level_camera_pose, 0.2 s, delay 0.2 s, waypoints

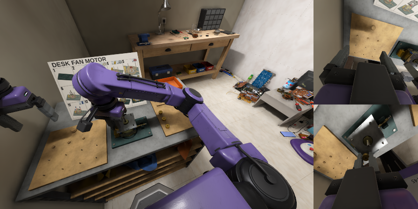R -157 361 228, 0 100 0, 99 0 -13, 20. L -415 299 208, 0 100 0, 92 0 39, 94. Base. Head -23 46. Camera 477, 0 72 70, 100 0 0
R461590307500600500599500487020 L396575302500600500592500539094 B500500500 E500500

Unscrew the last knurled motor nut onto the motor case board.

R461585307500600500597500476000 E504501
